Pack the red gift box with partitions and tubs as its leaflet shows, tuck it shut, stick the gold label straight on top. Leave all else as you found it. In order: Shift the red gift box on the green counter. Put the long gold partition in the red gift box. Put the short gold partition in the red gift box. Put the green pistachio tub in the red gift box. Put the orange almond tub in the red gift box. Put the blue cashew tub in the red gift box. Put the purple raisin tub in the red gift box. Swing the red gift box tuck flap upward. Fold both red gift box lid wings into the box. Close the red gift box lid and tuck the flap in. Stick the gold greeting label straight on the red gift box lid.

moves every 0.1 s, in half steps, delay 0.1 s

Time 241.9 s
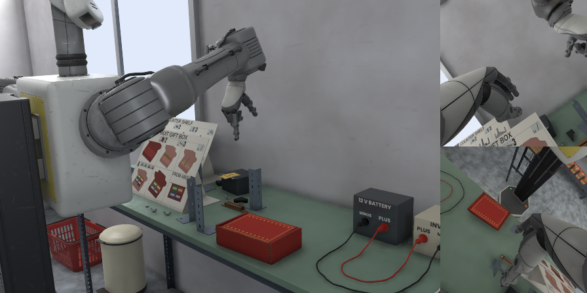C513 R519567627536586536439551439074t509490633i517612634m506547581r489543571e512506541 L459556665553577536436564457024t515469635i525429635m507429635r489457571e327533634

B505542488
B506546486
B507550485
B507554484
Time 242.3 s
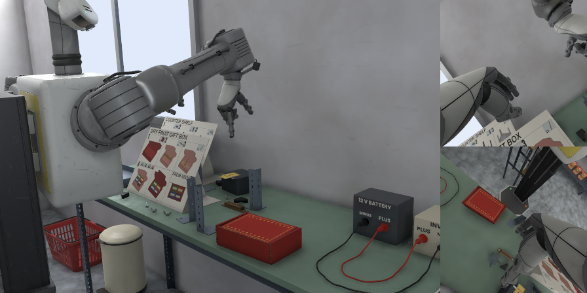C513 R516567639537586535437551442074t509490633i517612634m506547581r489543571e506506553 L457556679555577534435564460024t515469635i525429635m507429635r489457571e325533653

B507556483
B508557483
B508559483
B508560482
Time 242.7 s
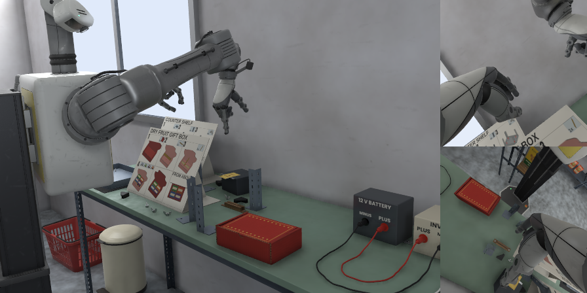C513 R512567656539586533434551445074t509490633i517612634m506547581r489543571e498506570 L455556698556577531433564463024t515469635i525429635m507429635r489457571e322532679

B508560482
B508559482
B508559482
B508557483
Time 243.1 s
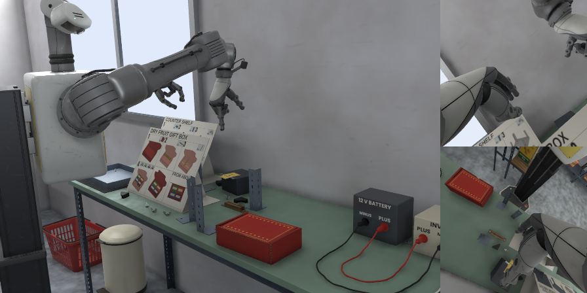C513 R509567673541586531431551448074t509490633i517612634m506547581r489543571e490506589 L455556719558577528431564467024t515469635i525429635m507429635r489457571e320532707

B508555484
B507552485
B506549486
B506545486
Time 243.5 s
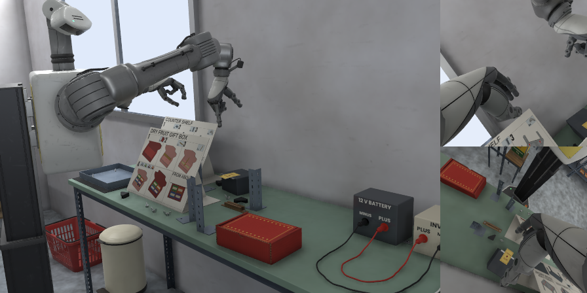C513 R507567690542586529429551452074t509490633i517612634m506547581r489543571e484505606 L455556739559577525429564470024t515469635i525429635m507429635r489457571e320532733

B505540487
B505536489
B504531491
B503525493
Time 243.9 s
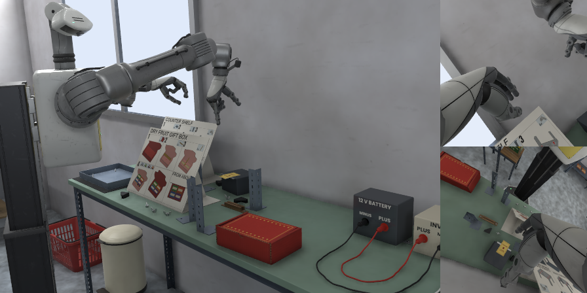C513 R506567702544586527427551455074t509490633i517612634m506547581r489543571e480505619 L456556753560577522428564473024t515469635i525429635m507429635r489457571e321532753

B502520494
B502514496
B501508498
hold
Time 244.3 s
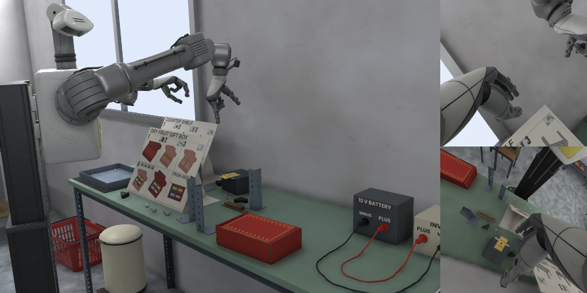C513 R506567709544586526426551456074t509490633i517612634m506547581r489543571e478505626 L457556760560577521428564474024t515469635i525429635m507429635r489457571e322532763

hold
hold
hold
hold
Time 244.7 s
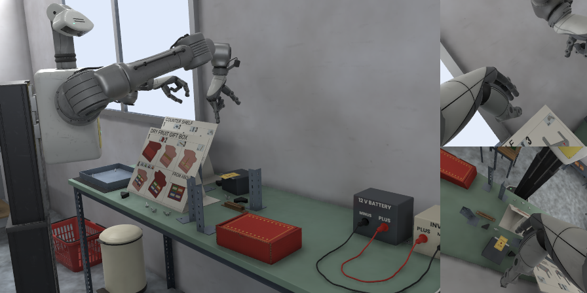C513 R506567709544586526426551456074t509490633i517612634m506547581r489543571e478505627 L457556760560577521428564475024t515469635i525429635m507429635r489457571e322532763

hold
hold
hold
R492516501t501504501i500499500
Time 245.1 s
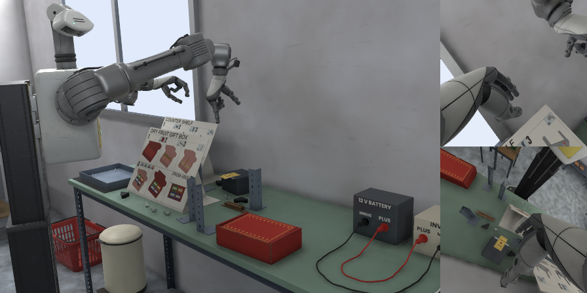C513 R506567709544586526426551456074t509490633i517612634m506547581r489543571e478506627 L457556761560577521428564474024t515469635i525429635m507429635r489457571e322532763

R487536509500498500500t501507501i499496501
R481556516t502510501i500493501
R482568518502498500500t502510500i500491501
R485578511502498498500t502510500i500490500e494546519
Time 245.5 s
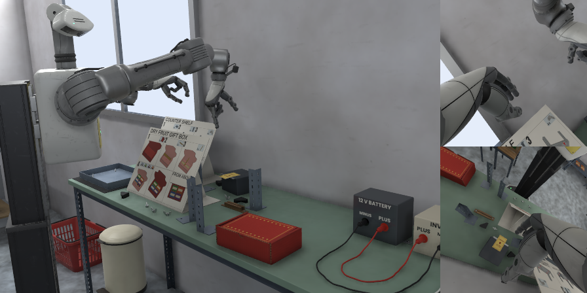C513 R504574712544586526426551455064t510497634i516607635m506547581r489543571e477510630 L457556760560577521428564474024t515469635i525429635m507429635r489457571e322532763

R490582503t502510500i500490500e494544519
R494582497500498500500t502510500i500490500e495550514
R495582494t502511500i500490500e497554508
R495584494t502510500i500489500e495556513
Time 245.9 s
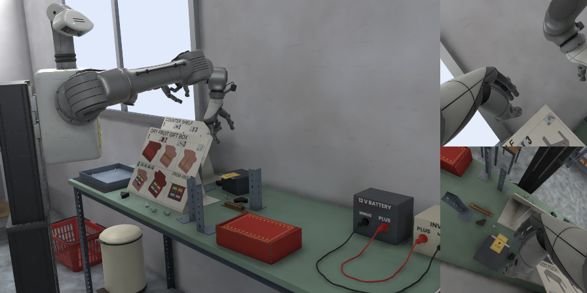C513 R502593714544586527427551454044t512510634i516594636m506547581r489543571e477520632 L457556760560577521428564474024t515469635i525429635m507429635r489457571e322532763

R495582494t502509500i500489500e493554511
R489580491t500498500i500499500e496550502
R481578486t500503499i500495499m500500499r500500499e500546498
R476566482t500497500i500497500m500499500r500500501
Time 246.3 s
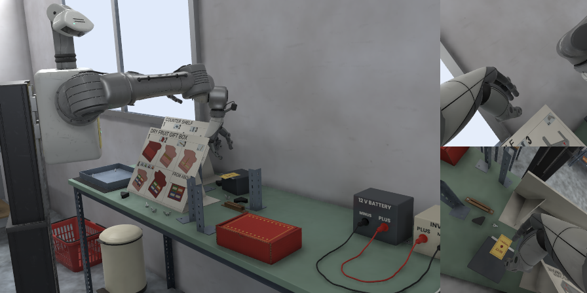C513 R501611713543586527427551454029t514520634i516582636m506547580r489543571e477531633 L457556761560577521428564474024t515469635i525429635m507429635r489457571e322532763

R478550484t500502500i500495500r500500501
R485530487t501503500
R489518491m500501500
R493508493i500496499m500501500r500500499
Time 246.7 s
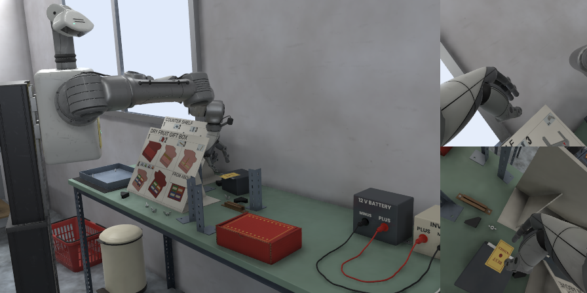C513 R497623711544586527427551454026t514521634i517579636m506546580r489543572e478537632 L457556760560577521428564474024t515469635i525429635m507429635r489457571e322532763

Rt500508499i501489498m500500497r500500497
Rt500501501i499500500m500500501r500501500
Rt500503500i500498500m500500501r500500501
Rt499497501i499506501
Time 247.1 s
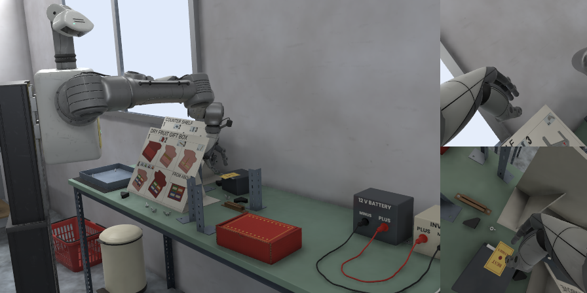C513 R496625710544586527427551454017t515527633i517572635m507547579r489543570e478537631 L457556760560577521428564474024t515469635i525429635m507429635r489457571e322532763

hold
R498500498
R500510498i500501500
R502522498
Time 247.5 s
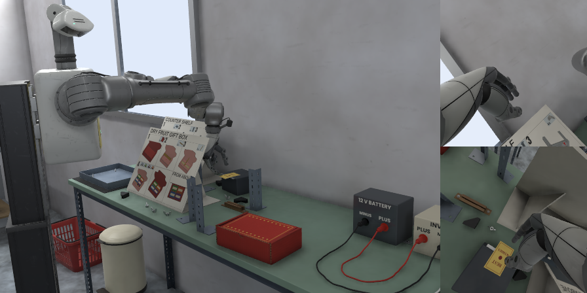C513 R496625710544586527427551454022t514524634i516578636m507547580r489543571e478538631 L457556760560577521428564474024t515469635i525429635m507429635r489457571e322532763

R506534499e485548509
R512538503e479562510
R519526508e469554517
R523510512
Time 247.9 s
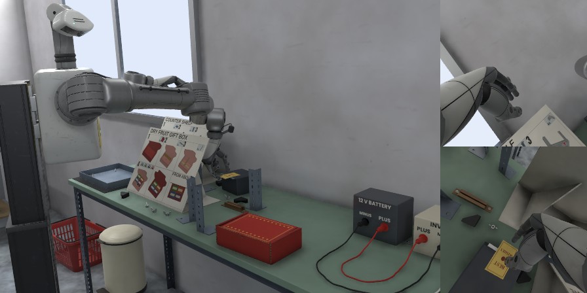C513 R498632711543586527427551454023t514524634i517578635m507547580r489543571e476546632 L457556760560577521428564474024t515469635i525429635m507429635r489457571e322532763

R517502508
R508498503
hold
hold
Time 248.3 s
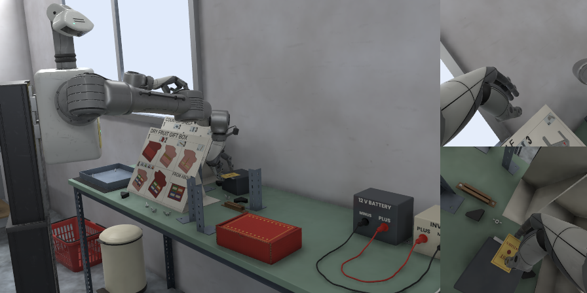C513 R502633714543586527427551454023t514524634i517578635m507547580r489543571e471550636 L457556761560577521428564474024t515469635i525429635m507429635r489457571e322532763

hold
R498498496
hold
Rt501503500i500498500
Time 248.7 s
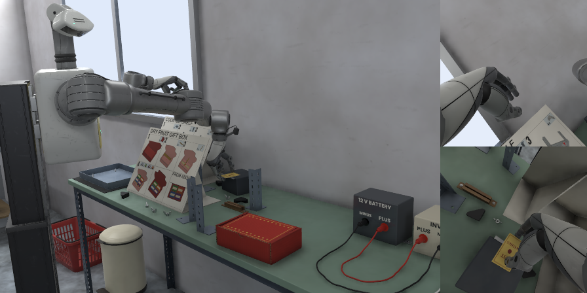C513 R502633714543586527427551454023t514524634i517578635m507547580r489543571e471550636 L457556760560577521428564474024t515469635i525429635m507429635r489457571e322532763

R497496494t501506500i500495500
R495494494t501506500
R493492493t501505500i500495500
R493492493t501505500i500495500
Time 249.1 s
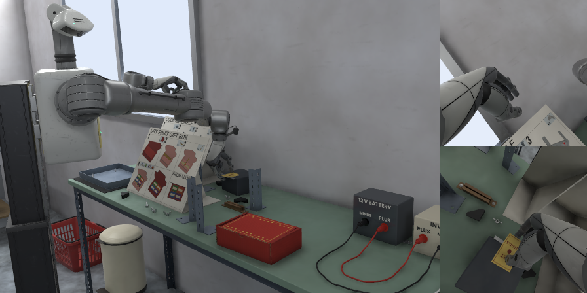C513 R502633714544586527427551454016t515529634i517574636m507547580r489543571e471550636 L457556760560577521428564474024t515469635i525429635m507429635r489457571e322532763

R493492493t501504500i500495500
Rt501505500i500495500
R495494494t501505500i500495500
R493492495t501504500i500494500
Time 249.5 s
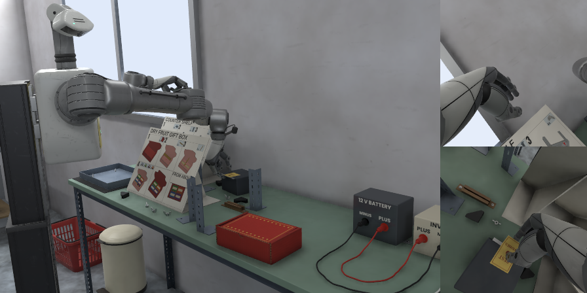C513 R501632713544586527427551454008t516534634i517568636m507547580r489543571e473549635 L457556760560577521428564474024t515469635i525429635m507429635r489457571e322532763

R493492493t501504500i501494500
R493492493t501504500i501494500
R495492494t501504500i501494500
R495492494t501504500i500494500
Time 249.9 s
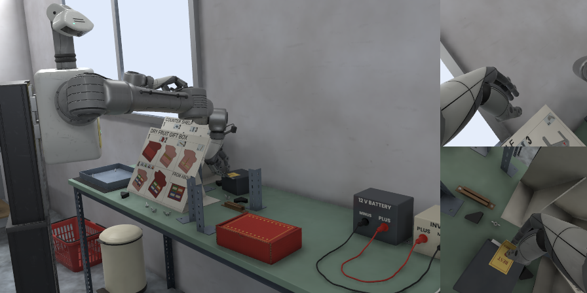C513 R500631712544586527427551454000t517540634i518561636m507547580r489543571e475548633 L457556760560577521428564474024t515469635i525429635m507429635r489457571e322532763

R493494495t501504500
R495494494t500502500
R495494494t500505498i501493498m500500499r500500499
Rt501510496i502488496m500500496r500500497
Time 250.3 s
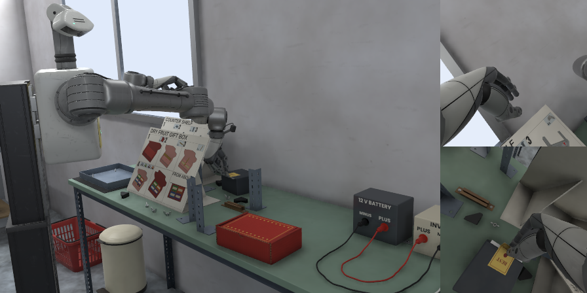C513 R499630712544586527427551454000t517543635i518558636m507547580r489543571e476547632 L457556760560577521428564474024t515469635i525429635m507429635r489457571e322532763

R498496496t501513495i502486494
Rt501513496m500500497r500500497
Rt501513496i502487495m500500497r500500497
Rt501512496m500500497r500500497
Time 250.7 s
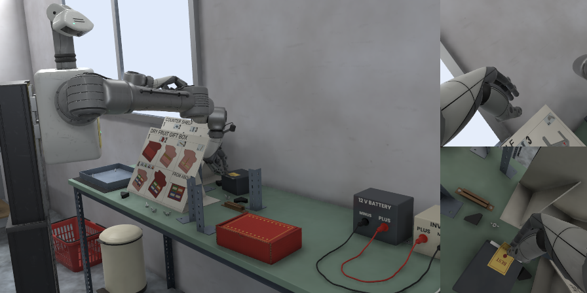C513 R499630712544586527427551454000t517544634i518556635m507547576r489543568e476547632 L457556760560577521428564474024t515469635i525429635m507429635r489457571e322532763

Rt501512496i503486495m500500497r500500497
Rt501512496m500500497r500501497
R498496496t501512496i502486495m500500497r500501497
R497488494t501512496m500500497r500501497
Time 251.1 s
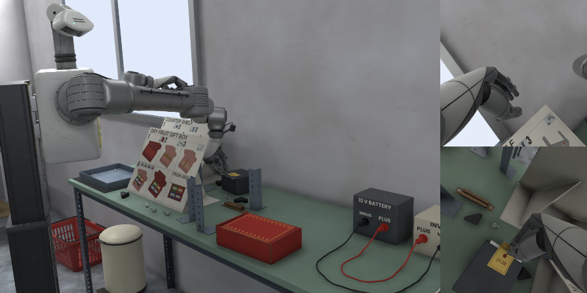C513 R499630712543586527427551454000t518544634i519556636m507547572r489544564e476547632 L457556760560577521428564474024t515469635i525429635m507429635r489457571e322532763

R497478494
R500462498t501513495m500501498r500501498
R504444502
R508426503
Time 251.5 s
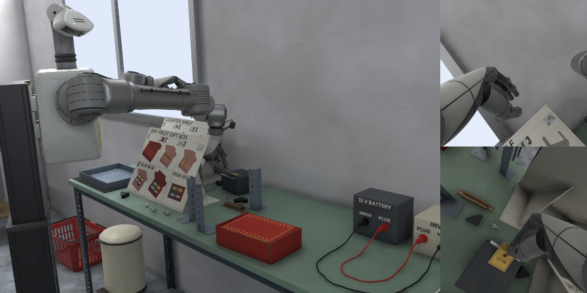C513 R499625712544586527427551454000t517544634i518555635m507547569r489545561e477544631 L457556760560577521428564474024t515469635i525429635m507429635r489457571e322532763

R508412503t501513495i502488495m500501499r499501500e499446506
R506400501
R502392498500502500500
R500392496
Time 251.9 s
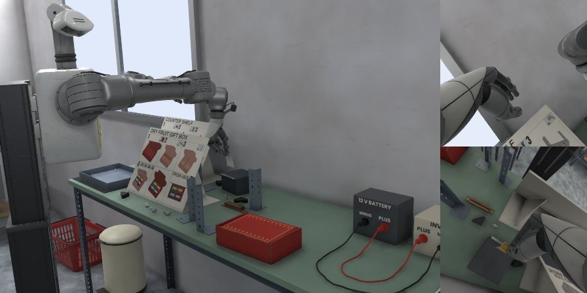C513 R501607713544586527428552454000t517544634i518555635m507549568r489546560e479533631 L457556760560577521428564474024t515469635i525429635m507429635r489457571e322532763

R500392496e493440507
R500394498
R500398498
R500412498
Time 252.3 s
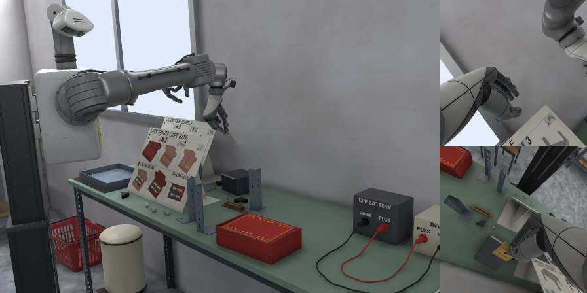C513 R501584713544586527427552455000t518544634i518555635m507549568r488546560e479520629 L457556760560577521428564474024t515469635i525429635m507429635r489457571e322532763

R500428496
R500446496
R500464496e485480511
R498480498
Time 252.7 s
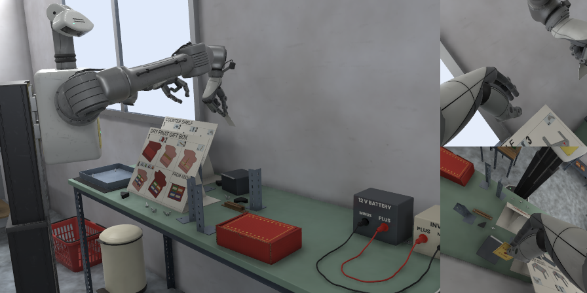C513 R501568713544586527427551455000t518544634i518555635m507549568r488546560e478512630 L457556760560577521428564474024t515469635i525429635m507429635r489457571e322532763

hold
R498498496
hold
R499498492
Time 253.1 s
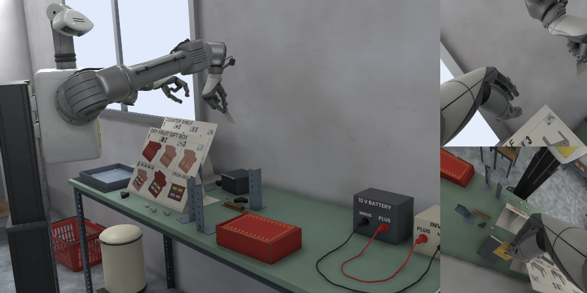C513 R501565713544586527427551455000t518544634i518555635m507549568r488546560e477510630 L457556760560577521428564474024t515469635i525429635m507429635r489457571e322532763

R500498474500498500500
R502498454
R506498431502498500500
R506500415502496500500e553488419
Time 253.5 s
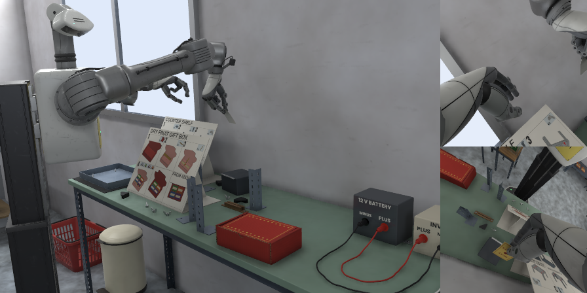C513 R502565709544586527428552454000t518544634i518555635m507549568r488546560e481509625 L457556761560577521428564474024t515469635i525429635m507429635r489457571e322532763

R507500399500494500500e550484411
R506500391
R506500389500496502500
R508498389498494502500
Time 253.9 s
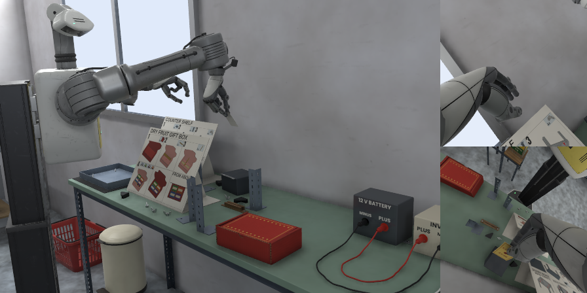C513 R503566689544585530430553453000t518544634i518555635m507549568r488546560e493506603 L457556760560577521428564474024t515469635i525429635m507429635r489457571e322532763

R510500387498494502500e525494399
R508500389498496500500e517490400
R508500389498496500500e513498398
R508500389498496502500e507500399
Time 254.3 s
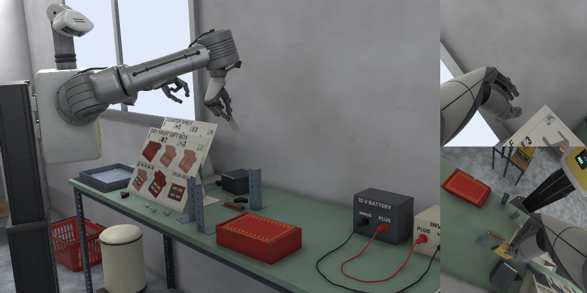C513 R505566665543585532432553450000t518544634i518555635m507549568r488546560e499504579 L457556760560577521428564474024t515469635i525429635m507429635r489457571e322533763

R508502389498496502500e501500398
R508502389498496500500e495502398
R508500389500496500500e486500397
R508500387500494500500e478498396
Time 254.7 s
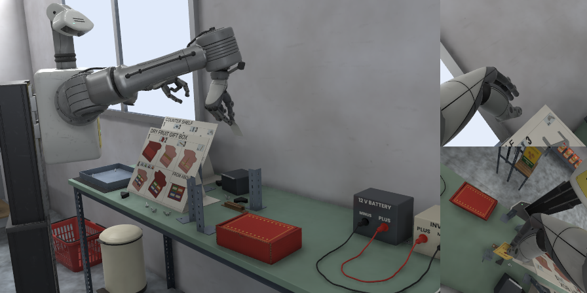C513 R506566642542584533434554448000t518544634i518555635m507549568r488546560e499504555 L457556760560577521428564474024t515469635i525429635m507429635r489457571e322533763

R510500387
R510500389498496500500
R508500389498494500500
R508500389
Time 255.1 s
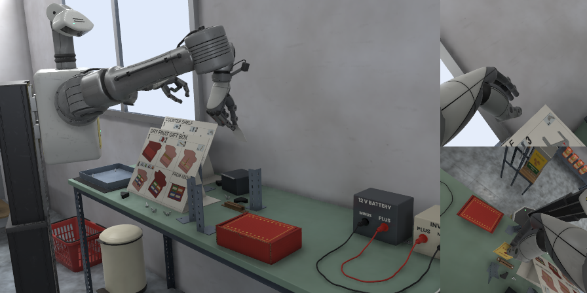C513 R508566618541584536436554446000t518544634i518555635m507549568r488546560e492504532 L457556760560577521428564474024t515469635i525429635m507429635r489457571e322533763

R508500389498496500500
R510500389500494500500e440498411
R510502389500496500500e434496416
R508506391498496500500e435500426
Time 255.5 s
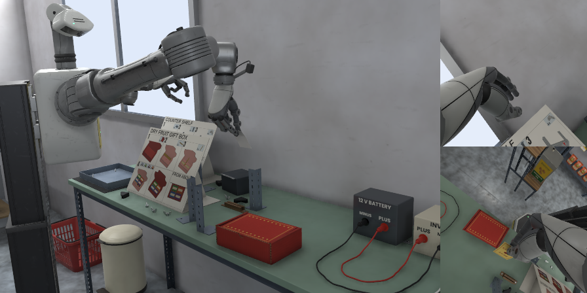C513 R510567594540584537438554443000t518544634i518555635m507549568r488546560e480504510 L457556760560577521428564474024t515469635i525429635m507429635r489457571e322533763

R511526403498496500500e444510439
R515550418500496500500e456514454
R518576452
R519594486
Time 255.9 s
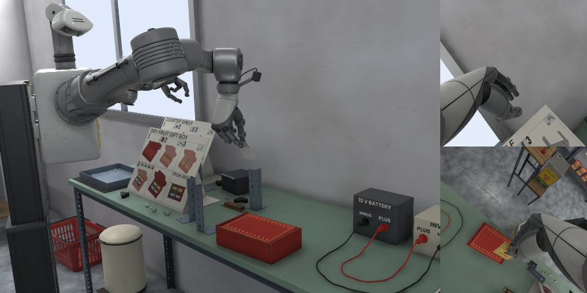C513 R512573573538584539440554441000t518544634i518555635m507549568r488546560e467506496 L457556760560577521428564474024t515469635i525429635m507429635r489457571e322533763

R517604508
R516604517
R514598519
R511590515
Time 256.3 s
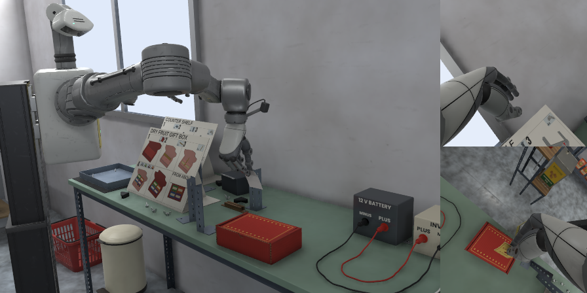C513 R517594573537584539440554441000t518544634i518555635m507549568r488546560e472515498 L457556760560577521427564474024t515469635i525429635m507429635r489457571e322532763

R507574513e528534523
R505558512e522528518
R505538508500500498500
R502524504
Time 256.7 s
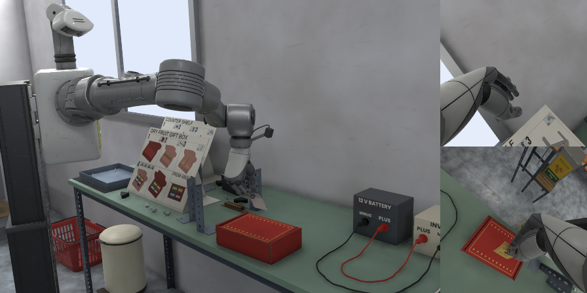C513 R519611576538584539440554441000t518544634i518555635m507549568r488546560e478523502 L457556760560577521427564474024t515469635i525429635m507429635r489457571e322533763

R500510502
hold
hold
hold
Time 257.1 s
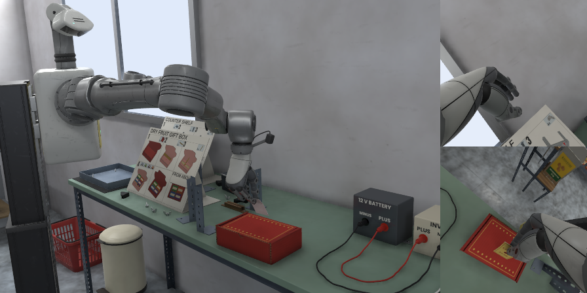C513 R520614576538584538441554441000t518544634i518555635m507549568r488546560e479525503 L457556760560577521428564474024t515469635i525429635m507429635r489457571e322532763

hold
R498500502
hold
hold
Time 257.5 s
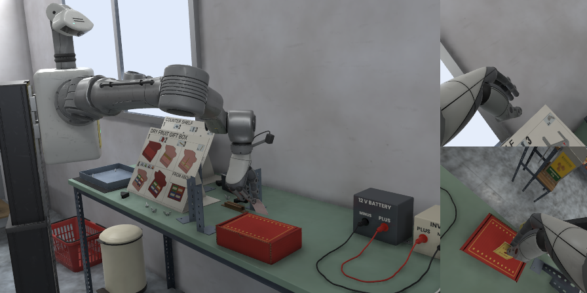C513 R520615577538584539441554441000t518544634i518555635m507549568r488546560e479525503 L457556760560577521428564474024t515469635i525429635m507429635r489457571e322532763

hold
R503512508
R507526515500502500500
R509532515
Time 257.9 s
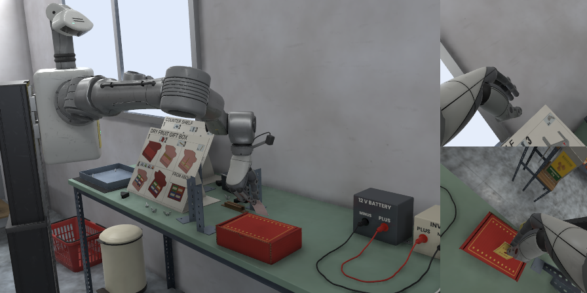C513 R520617578538584539441554441000t518544634i518555635m507549568r488546560e480526504 L457556760560577521428564474024t515469635i525429635m507429635r489457571e322532763

R507532511
R502524504
R498514498
R491510493
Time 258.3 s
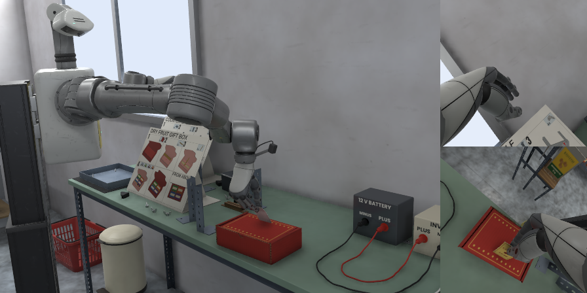C513 R522623580538584538440554441000t518544634i518555635m507549568r488546560e483531507 L457556760560577521427564474024t515469635i525429635m507429635r489457571e322532763

R487512487
R487514485
R487514487
R489516489
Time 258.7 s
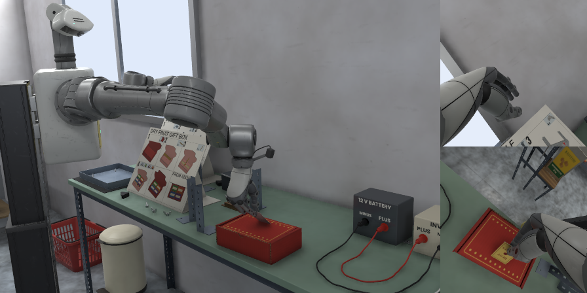C513 R520626578538584538440554441000t518544634i518555635m507549568r488546560e482532506 L457556760560577521428564474024t515469635i525429635m507429635r489457571e322533763

R491518489
R491520491
R491518493
R495510494
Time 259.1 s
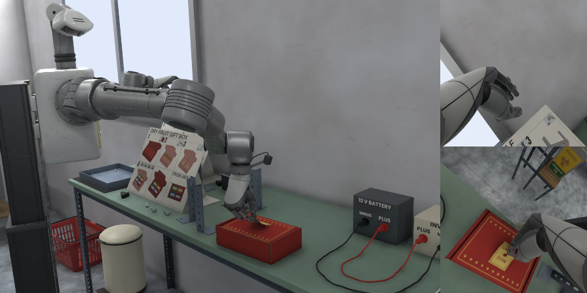C513 R518630576538584538440554441000t518544634i518555635m507549568r488546560e481534505 L457556760560577521428564474024t515469635i525429635m507429635r489457571e322532763

R498502498
hold
hold
Rt499495500i501500500
